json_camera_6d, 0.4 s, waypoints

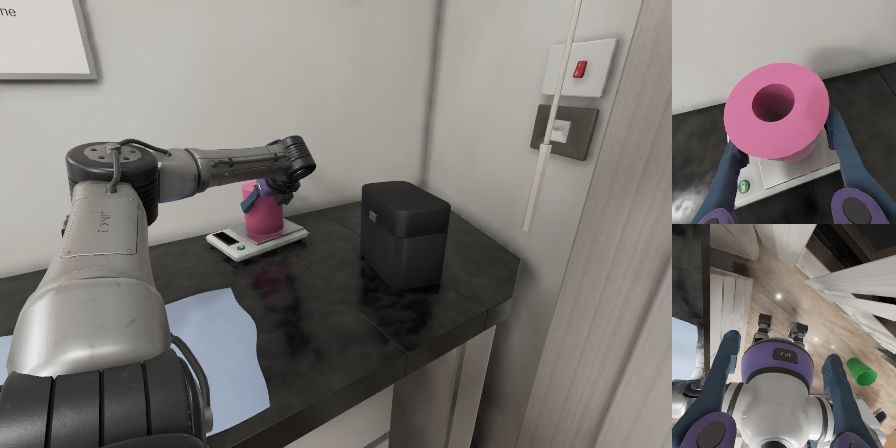R 245 -15 144, 0 92 38, 54 32 -78, 100. L -171 -54 853, -43 35 83, 83 -23 52, 90. Camera 387, 0 -92 -38
{"right": {"position": [0.245, -0.015, 0.144], "rotation": [0.840, -0.207, 0.502, 0.543, 0.320, -0.776], "gripper": 0.100}, "left": {"position": [-0.171, -0.054, 0.853], "rotation": [-0.369, -0.910, 0.191, 0.826, -0.226, 0.517], "gripper": 0.090}}

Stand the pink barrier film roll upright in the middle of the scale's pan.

{"right": {"position": [0.245, -0.015, 0.145], "rotation": [0.840, -0.207, 0.502, 0.543, 0.320, -0.776], "gripper": 0.100}, "left": {"position": [-0.171, -0.054, 0.853], "rotation": [-0.370, -0.909, 0.193, 0.826, -0.226, 0.517], "gripper": 0.100}}
